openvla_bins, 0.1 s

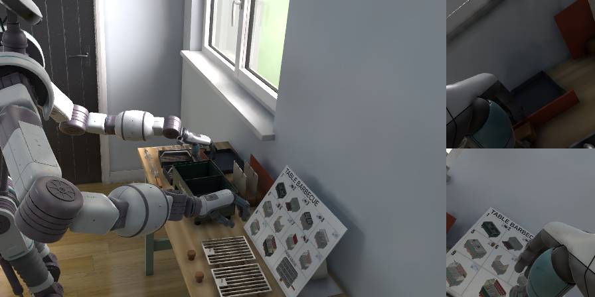R 42 234 1537, 51 66 55, 78 -63 2, 24, tips 22 36 153, 30 80 155, 6 81 155. L -83 57 2254, 19 84 51, -91 35 -23, 33, tips 22 -30 153, 30 -82 155, 6 -83 155. Base. Camera 1053, 7 -90 -43

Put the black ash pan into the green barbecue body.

128 128 128 128 128 128 52 128 128 128 128 128 128 128 128 128 128 128 128 128 128 128 30 129 122 126 127 134 126 128 131 127 128 128 128
